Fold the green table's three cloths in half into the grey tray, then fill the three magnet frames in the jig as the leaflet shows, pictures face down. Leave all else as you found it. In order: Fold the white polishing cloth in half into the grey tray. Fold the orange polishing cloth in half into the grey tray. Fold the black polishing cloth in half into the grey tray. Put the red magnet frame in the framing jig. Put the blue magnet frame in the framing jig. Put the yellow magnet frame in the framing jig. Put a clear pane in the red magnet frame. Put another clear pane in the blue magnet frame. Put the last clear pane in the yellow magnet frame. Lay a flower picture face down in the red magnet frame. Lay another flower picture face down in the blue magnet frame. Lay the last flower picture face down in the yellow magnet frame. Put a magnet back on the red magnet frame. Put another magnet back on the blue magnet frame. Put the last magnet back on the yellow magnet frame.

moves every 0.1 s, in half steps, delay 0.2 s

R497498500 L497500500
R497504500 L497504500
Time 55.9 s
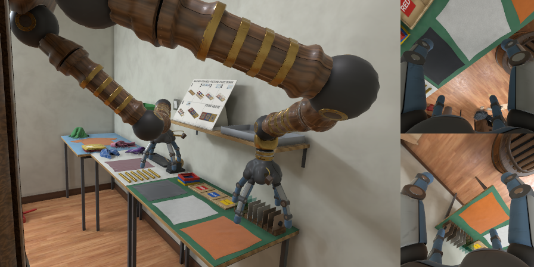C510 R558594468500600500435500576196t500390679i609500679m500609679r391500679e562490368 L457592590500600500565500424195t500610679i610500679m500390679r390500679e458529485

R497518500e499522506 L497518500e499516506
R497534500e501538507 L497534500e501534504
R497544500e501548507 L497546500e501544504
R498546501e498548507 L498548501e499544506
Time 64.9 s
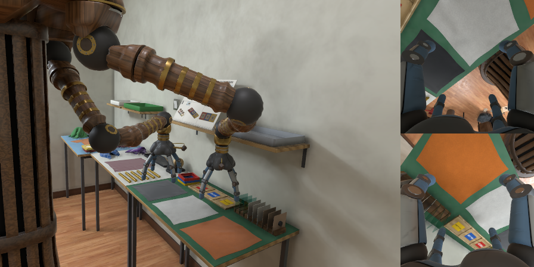C510 R529609547500600501433499574181t500400679i600500679m500600679r400500679e533506447 L459607589500600500559500419180t500600679i600500679m500400679r400500679e416545494

R485508507503492500500t500505500i489500500m500489500r511500500 L507508502501528494500t500495500i489500500m500511500r511500500
R485506507503492500500t500506500i489500500m500489500r511500500 L505510504501530494500t500494500i489500500m500511500r511500500
R486508508503492500500t500507500i489500500m500489500r511500500 L504510502500530497500t500493500i489500500m500511500r511500500
R486508508503492500500t500508500i489500500m500489500r511500500 L506510501500528497500t500492500i489500500m500511500r511500500
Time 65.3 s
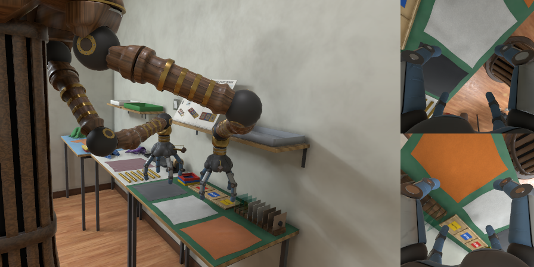C510 R527611548499600502429498570159t500408679i587500679m500587679r413500679e533507448 L461610590503600501541499409159t500592679i587500679m500413679r413500679e413549496

R485508507503492500500t500508500i489500500m500489500r511500500 L507510502501528494500t500492500i489500500m500511500r511500500
R485508507503492500500t500509500i489500500m500489500r511500500 L507510502501528494500t500491500i488500500m500512500r512500500
R485508507503494500500t500509500i489500500m500489500r511500500 L507508502500528497500t500491500i488500500m500512500r512500500
R485508507502494499500t500509500i488500500m500488500r512500500 L507508502500530497500t500491500i488500500m500512500r512500500
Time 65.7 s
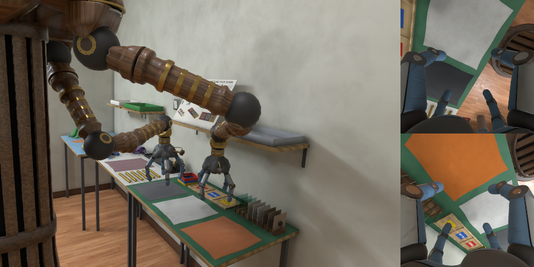C510 R524614550498600504425496566136t500418679i574500679m500574679r426500679e532509449 L463612590505600500519499402136t500582679i574500679m500426679r426500679e409554499

R485508507502492499500t500509500i488500500m500488500r512500500 L504510502502530496500t500491500i488500500m500512500r512500500
R485508507503492500500t500510500i488500500m500488500r512500500 L504510502501528494500t500490500i488500500m500512500r512500500
R485508507503492500500t500512500i487500500m500487500r513500500 L505510504499528496500t500488500i488500500m500512500r512500500
R486508508503492500500t500512500i489500500m500489500r511500500 L507510502500528497500t500488500i489500500m500511500r511500500
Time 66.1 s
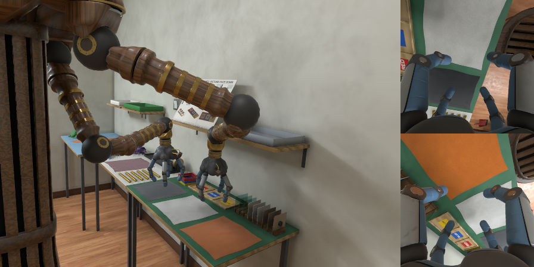C510 R521616551498600506421495561111t500430679i560500679m500560679r440500679e532510450 L465614590508600500497500400110t500571679i559500679m500441679r441500679e405558502

R486508508503492500500t500512500i494500500m500494500r506500500 L507510502502528496500t500488500i494500500m500506500r506500500
R486506505503492500500t500513500i496500500m500496500r504500500 L505508504501528494500t500487500i496500500m500504500r504500500
R486506505503492500500t500503499i494500498m500494498r506500498 L504508502499530496500t500497499i495500499m500505499r505500499
R485508507503494500500t500509497i484500495m500484495r516500495 L506510501500530497500t500491497i485500495m500515495r515500495
